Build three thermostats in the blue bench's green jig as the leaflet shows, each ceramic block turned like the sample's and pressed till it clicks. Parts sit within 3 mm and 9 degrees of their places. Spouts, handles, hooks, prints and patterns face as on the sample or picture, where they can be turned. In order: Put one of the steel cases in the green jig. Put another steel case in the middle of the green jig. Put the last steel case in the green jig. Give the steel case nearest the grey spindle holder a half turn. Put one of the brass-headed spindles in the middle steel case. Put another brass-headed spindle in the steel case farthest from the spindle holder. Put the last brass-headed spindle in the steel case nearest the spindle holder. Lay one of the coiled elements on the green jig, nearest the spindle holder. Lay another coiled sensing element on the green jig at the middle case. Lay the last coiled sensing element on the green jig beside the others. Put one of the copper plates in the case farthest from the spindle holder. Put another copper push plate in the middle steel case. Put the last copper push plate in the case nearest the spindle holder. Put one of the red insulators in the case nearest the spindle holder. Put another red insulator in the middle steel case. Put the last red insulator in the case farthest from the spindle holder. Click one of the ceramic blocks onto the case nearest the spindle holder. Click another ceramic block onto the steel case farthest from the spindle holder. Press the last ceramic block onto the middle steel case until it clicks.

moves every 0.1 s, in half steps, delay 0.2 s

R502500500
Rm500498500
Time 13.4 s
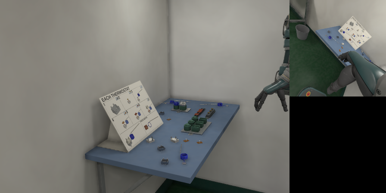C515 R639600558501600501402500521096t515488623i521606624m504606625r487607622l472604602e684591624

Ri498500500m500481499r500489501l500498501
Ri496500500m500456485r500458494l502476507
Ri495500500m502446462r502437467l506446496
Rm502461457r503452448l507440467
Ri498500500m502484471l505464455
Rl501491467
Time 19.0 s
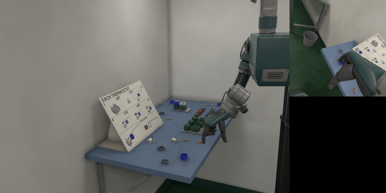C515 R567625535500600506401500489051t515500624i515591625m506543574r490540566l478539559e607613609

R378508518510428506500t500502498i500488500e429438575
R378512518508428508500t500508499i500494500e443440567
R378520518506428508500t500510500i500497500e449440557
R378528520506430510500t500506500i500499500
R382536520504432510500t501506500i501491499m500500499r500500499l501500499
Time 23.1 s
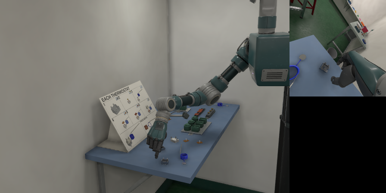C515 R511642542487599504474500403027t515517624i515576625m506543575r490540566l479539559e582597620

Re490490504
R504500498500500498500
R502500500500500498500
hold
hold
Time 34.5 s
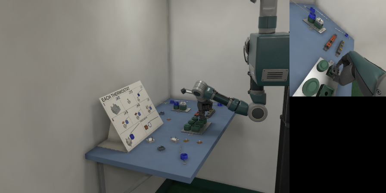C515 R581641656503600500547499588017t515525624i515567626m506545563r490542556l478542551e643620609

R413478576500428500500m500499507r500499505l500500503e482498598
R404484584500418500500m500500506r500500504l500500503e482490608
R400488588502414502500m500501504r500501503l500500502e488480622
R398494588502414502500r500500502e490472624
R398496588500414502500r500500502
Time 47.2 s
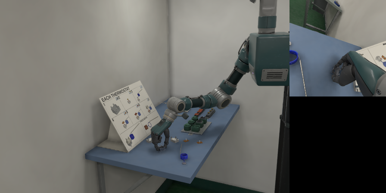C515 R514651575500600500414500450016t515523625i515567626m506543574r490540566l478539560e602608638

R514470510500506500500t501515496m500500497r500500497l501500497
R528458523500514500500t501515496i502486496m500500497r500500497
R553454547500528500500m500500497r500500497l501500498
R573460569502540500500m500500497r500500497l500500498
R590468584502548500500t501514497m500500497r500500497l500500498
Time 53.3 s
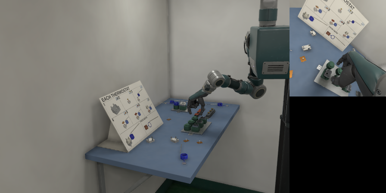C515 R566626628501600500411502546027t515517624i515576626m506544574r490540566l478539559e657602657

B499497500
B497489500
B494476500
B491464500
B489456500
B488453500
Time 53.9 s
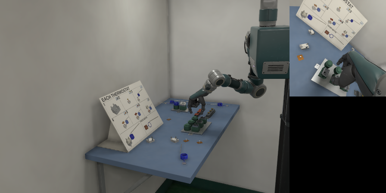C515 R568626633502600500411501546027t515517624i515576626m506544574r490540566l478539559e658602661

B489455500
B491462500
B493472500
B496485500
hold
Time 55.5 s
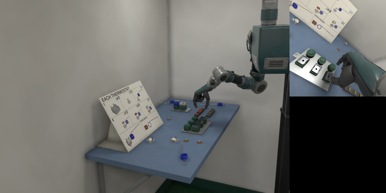C515 R579626656501600499411501545027t515517624i515575625m506544574r490540566l478539559e669602685

R508502500492440502500t500503500i500498500m500500501r500500501
R506504502490428502500t501507499i501493499m500500498r500500498l500500499
R506504502490422500500t500501500i500499500m500500499r500500499l500499500
R506508500488418498500t499498501i499503501m500500501r500500501l500500501
R506510502488418496500t499496501r500500501l500500501
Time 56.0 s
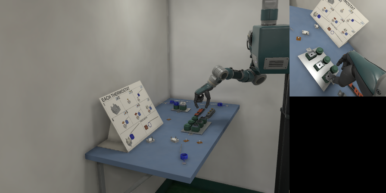C515 R580627656501600495400501507018t515523624i516570625m506543574r490540566l479539559e673589701

R504512506488418494500m500500501
R502514508488420494500e449448539
R500520506490426494500
R502524502492434494500
R502526500494448494500
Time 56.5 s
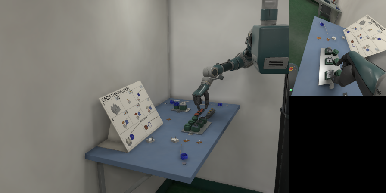C515 R581630657511599489420502440022t515521625i515573626m506543574r490540566l479539560e664568720

R504528500496460496500
R504526498498476498500
R502520498
R500510498500498500500
hold
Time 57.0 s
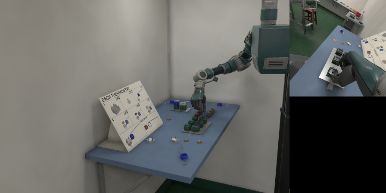C515 R582637658519597489452500412022t515521624i515573626m506543574r490540566l479539560e655574717

hold
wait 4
R500510496500498500500
R500520494
R500526494
R500522496
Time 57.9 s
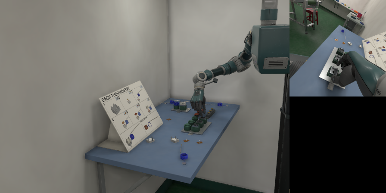C515 R581639658520597489453500412022t515521624i515573626m506543574r490540566l479539560e654575716

R500518496
R500512498
R500506498
R500502498
hold
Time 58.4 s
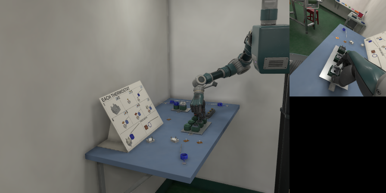C515 R581643657520597489453500412022t515521624i515573626m506543574r490540566l479539560e654577715

R502500498
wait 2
R502500498t500506500i500494500
R502502498
Rt500506500i500493500
Rt500501500i500497500
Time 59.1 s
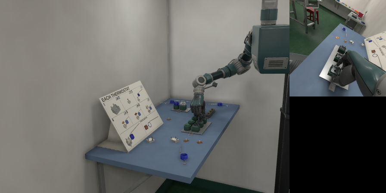C515 R581644657520597489453500412018t515524625i515570626m506543574r490540566l479539560e654578715

Rt501507498i501492498m500500499r500500499l500500499
Rt501508498i501492498m500500497r500500497l500500498
R502496498t500509498i501491498l501500497
R502490498m500500497r500500497
R502484498i501492498m500500497r500501498l500501498
R502478498500502500500t501507499i501492498r500501498
R502480498500518500500t501508498i501491498m500500498r500501498l500501498
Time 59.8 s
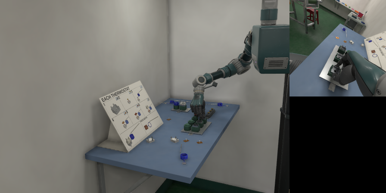C515 R581643657520597489453500412010t515529624i515565625m506543571r490540563l479539557e654577715

R502488498500538500500t501510498i501490498m500501498r500501498
R504496498500558500500t501512497i501489497m500500497r500501498l500500498
R504496498500572500500t502513497i502487496m500500497r500501498l500500498
R504496496498580500500t501514496i502486495m500500498r500501498l500501498
R504496494498582502500t502516496i503485495m500501498r499501498e570516479
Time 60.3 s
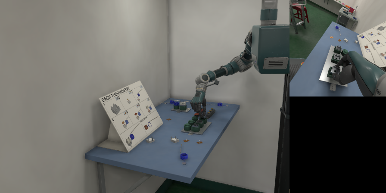C515 R581640657517597485434500425010t515529624i515564625m506544567r490542560l478541554e659574717

R504498492498582502500
R504498494500582500500
R502498498500584500500
R502498500500586502500m500500499r500500498l500500499
R502500502500586502500
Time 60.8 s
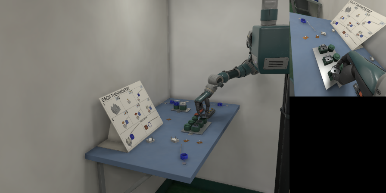C515 R582639657504597478401500485010t515529624i516563625m507545564r489543557l478541552e676580710

R502500500500586500500
R502502500500584500500
R502502498500584498500
R502502496500584498500e481542362
R502502494500586498500e459530421
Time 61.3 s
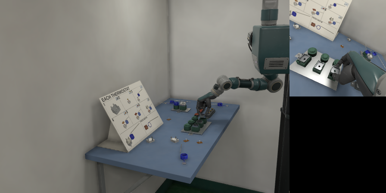C515 R582639657487597481416500555010t515529624i516563625m507545563r490543556l478541551e690601672

R500504496500584500500e441526471
R500504496498584500500e426528491
R500504496498584500500e421528471
R500502496500584498500
R500502494498578498500e428516415
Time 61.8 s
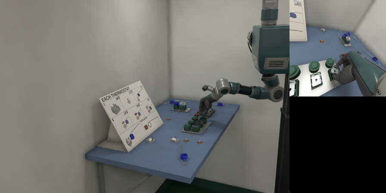C515 R582639657477597496480500598010t515529624i516563625m507545563r490543556l478541551e676610652

R500500492498568498500e433510437
R498500494498554498500t502514496i501487496m500500499e442506475
R500502498500540500500t502509498i500492498e454504493
R500502498500526500500t502507498i500494498
R502500496500514500500m500500501r500500501
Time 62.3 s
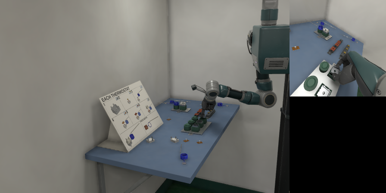C515 R582639657479597508535500594010t515529624i516563625m507545563r490543556l478541551e664613640

R500498496500506498500t500507498l501500501
hold
hold
hold
hold
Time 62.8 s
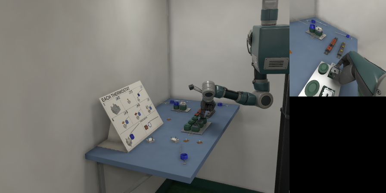C515 R582639657481597511547499589010t516529624i515564625m507545563r490543557l478541552e659613639

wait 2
R502504496498500498500
R504510494498498496500
R504512494498498496500
R504512494
R502510496
R502510496e502500506
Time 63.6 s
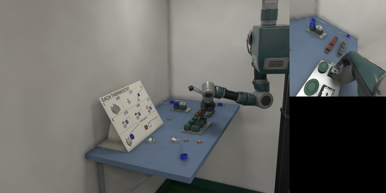C515 R582641656483598509545500589010t516529624i515564625m507545563r490543557l478542552e660613638

R502506498e500500510
R502504498
hold
R500502498t499508498i501492498m500500501
Rt500509498i502491498
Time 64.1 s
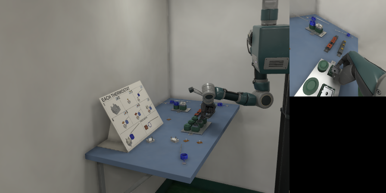C515 R583643656483598509546500589010t516529624i515564625m507545563r490543557l478542552e660613639

Rt500510498i502490498m500500499r500500499l500500499
Rt501511497i502488497
Rt500506499i500494499m500500499
R500500498t500499500i499500500m500500501r500500501l500500501
R500498498i500501500r500500501
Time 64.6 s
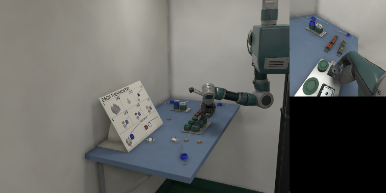C515 R583643656483598509546500589010t515529624i516564625m507545563r490543556l478542551e660613639

Rt500498500i500502500
R500494498t500498500i500502500
R500484498t500497500i500503500e498498482
R500470498t500495500i500505500m500500502r500499502l501499502e497496468
R502458498m500499507r500498504l500499503e495496456
R502458498m500499507r500497504l501498505e493496460
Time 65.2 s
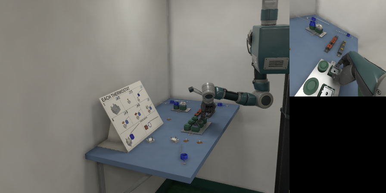C515 R582642656483598509545500589015t515526624i515568626m507545564r490543557l478542552e660613638

R502470498m500500506r500498504e495496470
R502484498m500499503l501499504e498496484
Rm499500502r500500502l500500502
R502498498m499500502r500500502l500500502
hold
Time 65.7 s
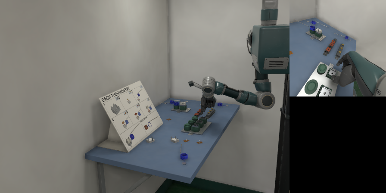C515 R582634656483598509545500589020t515522624i515572626m507543572r490539563l479539558e659612630

Rr500501501
Rr500501501
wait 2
Rt500499500i500502500
Rt500492501i499510501
Rt500480502i499521501
Rt500473500i500524499
Rt500476497i501521497
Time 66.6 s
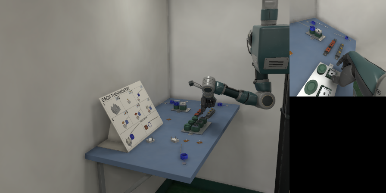C515 R582633656483598509545500589025t515519625i515576626m506543574r490540566l478539560e659612630

Ri501513497
hold
hold
hold
R510494516500492498500t501510502i500495502
